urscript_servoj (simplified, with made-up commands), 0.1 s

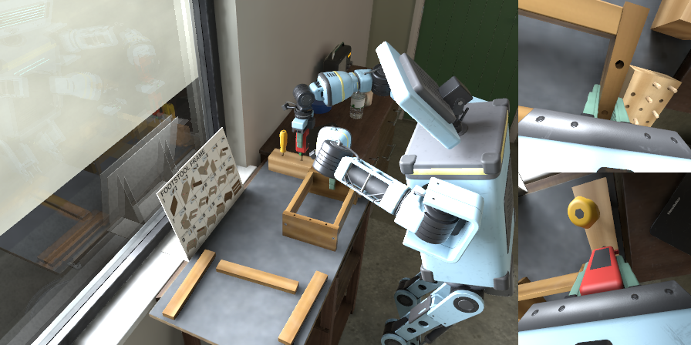R joints 118 28 -106 70 103 -82 39, 597 -210 1013, 0 0 -100, 1 -100 0, 42. L joints 117 -13 -117 75 107 -65 83, 428 -119 915, 0 1 -100, 3 -100 -1, 18. Torso joints 471. Base. Camera 40 1221 2078, 37 -69 -62, -90 -44 -4
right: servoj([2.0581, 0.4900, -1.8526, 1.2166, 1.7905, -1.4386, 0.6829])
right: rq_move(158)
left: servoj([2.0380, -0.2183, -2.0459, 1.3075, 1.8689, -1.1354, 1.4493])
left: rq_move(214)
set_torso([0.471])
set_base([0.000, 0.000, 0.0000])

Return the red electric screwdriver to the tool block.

right: servoj([2.0422, 0.4877, -1.8556, 1.2131, 1.7836, -1.4300, 0.6822])
right: rq_move(107)
left: servoj([2.0351, -0.2265, -2.0738, 1.3016, 1.8860, -1.1095, 1.4421])
left: rq_move(172)
set_torso([0.472])
